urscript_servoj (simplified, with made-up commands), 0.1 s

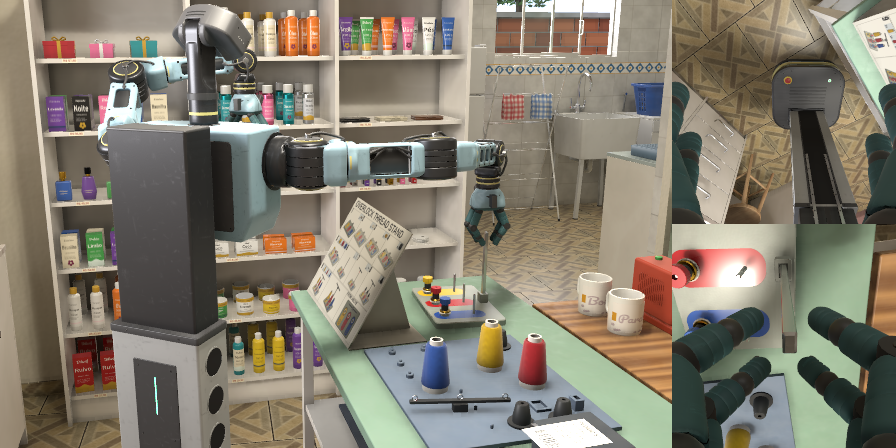R joints 91 58 -98 54 93 -84 55, 546 -509 194, 2 -2 -100, 51 -86 2, 26, tips 19 -20 131, 19 22 131, -19 17 130, -19 -17 131. L joints 129 34 -107 89 -59 97 -38, 472 146 418, 0 0 -100, 0 -100 0, 112, tips 19 66 131, 19 -66 131, -19 -66 131, -19 66 131. Torso joints 734. Base. Camera -1237 -873 672, 89 39 -24, 40 -92 -1
right: servoj([1.5899, 1.0105, -1.7052, 0.9408, 1.6300, -1.4616, 0.9623])
right: rq_move(195)
right: set_thumb([0.019, -0.020, 0.131])
right: set_index([0.019, 0.022, 0.131])
right: set_middle([-0.019, 0.017, 0.130])
right: set_ring([-0.019, -0.017, 0.131])
left: servoj([2.2460, 0.5976, -1.8602, 1.5483, -1.0272, 1.6962, -0.6670])
left: rq_move(0)
left: set_thumb([0.019, 0.066, 0.131])
left: set_index([0.019, -0.066, 0.131])
left: set_middle([-0.019, -0.066, 0.131])
left: set_ring([-0.019, 0.066, 0.131])
set_torso([0.734])
set_base([0.000, 0.000, 0.0000])

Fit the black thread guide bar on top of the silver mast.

right: servoj([1.5902, 1.0110, -1.7052, 0.9416, 1.6298, -1.4616, 0.9628])
right: rq_move(204)
right: set_thumb([0.019, -0.019, 0.131])
right: set_index([0.019, 0.019, 0.131])
right: set_middle([-0.019, 0.019, 0.130])
right: set_ring([-0.019, -0.018, 0.131])
set_base([0.000, 0.000, 0.0002])
